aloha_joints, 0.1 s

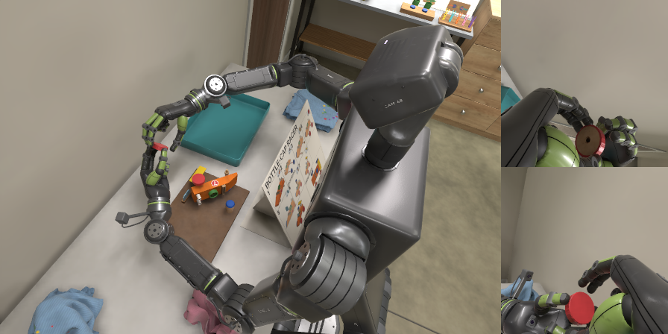R joints 67 43 -76 94 131 -23 -36, 525 -11 299, 1 70 -71, 58 58 58, 56, tips 15 12 124, 24 82 126, 6 82 125, -10 41 66, -21 40 59. L joints 16 5 -16 82 121 -43 41, 528 1 286, 2 -70 72, -82 40 41, 35, tips 15 -21 124, 24 -71 125, 6 -71 125, -10 -42 56, -22 -42 51. Torso joints 474. Base. Camera 132 454 963, 17 -60 -78, -91 -40 11
[0.272, 0.095, -0.282, 1.435, 2.118, -0.750, 0.716, 0.36, 0.015, -0.021, 0.124, 0.024, -0.071, 0.125, 0.006, -0.071, 0.125, -0.010, -0.042, 0.056, -0.022, -0.042, 0.051, 1.174, 0.756, -1.326, 1.649, 2.286, -0.395, -0.623, 0.58, 0.015, 0.012, 0.124, 0.024, 0.082, 0.126, 0.006, 0.082, 0.125, -0.010, 0.041, 0.066, -0.021, 0.040, 0.059, 0.474, 0.000, 0.000, 0.000]

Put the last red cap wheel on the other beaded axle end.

[0.272, 0.095, -0.283, 1.435, 2.118, -0.750, 0.716, 0.21, 0.016, -0.037, 0.120, 0.023, -0.062, 0.123, 0.006, -0.062, 0.122, -0.010, -0.043, 0.056, -0.021, -0.041, 0.052, 1.174, 0.757, -1.326, 1.650, 2.286, -0.396, -0.622, 0.48, 0.015, 0.017, 0.124, 0.023, 0.077, 0.126, 0.006, 0.077, 0.125, -0.010, 0.041, 0.065, -0.022, 0.040, 0.059, 0.474, 0.000, 0.000, 0.000]
